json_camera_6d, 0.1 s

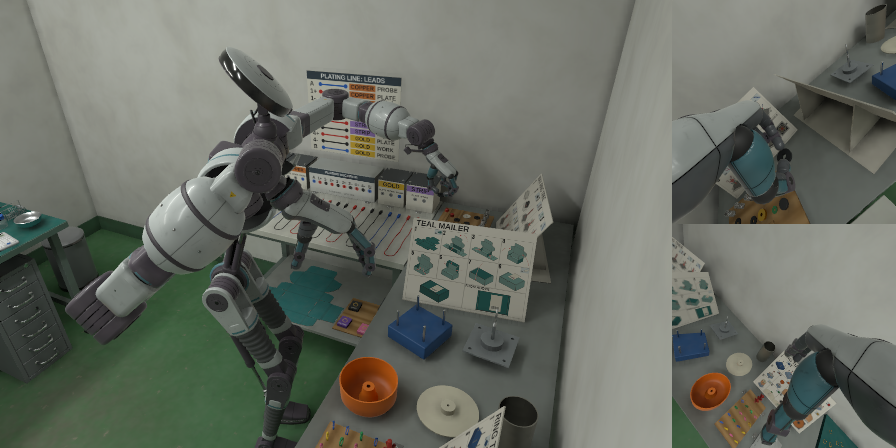R -9 79 960, 4 86 51, 99 2 -11, 119, tips 21 -14 152, 30 130 154, 6 130 155. L 408 -113 1837, 4 86 51, -80 -28 53, 9, tips 24 -37 133, 26 -77 136, 9 -56 78. Base. Camera 1127, -3 -86 -51
{"right": {"position": [-0.009, 0.079, 0.960], "rotation": [0.105, -0.507, 0.855, 0.994, 0.019, -0.110], "gripper": 0.119, "thumb": [0.021, -0.014, 0.152], "index": [0.030, 0.130, 0.154], "middle": [0.006, 0.130, 0.155]}, "left": {"position": [0.408, -0.113, 1.837], "rotation": [-0.601, 0.427, -0.676, -0.798, -0.281, 0.533], "gripper": 0.009, "thumb": [0.024, -0.037, 0.133], "index": [0.026, -0.077, 0.136], "middle": [0.009, -0.056, 0.078]}, "base": [0.000, 0.000, 0.000]}

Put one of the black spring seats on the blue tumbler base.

{"right": {"position": [-0.009, 0.079, 0.960], "rotation": [0.105, -0.508, 0.855, 0.994, 0.019, -0.111], "gripper": 0.119, "thumb": [0.021, -0.014, 0.152], "index": [0.030, 0.130, 0.154], "middle": [0.006, 0.130, 0.155]}, "left": {"position": [0.400, -0.088, 1.787], "rotation": [-0.573, 0.434, -0.696, -0.819, -0.259, 0.513], "gripper": 0.000, "thumb": [0.025, -0.046, 0.129], "index": [0.027, -0.069, 0.132], "middle": [0.009, -0.056, 0.079]}, "base": [0.000, 0.000, 0.000]}
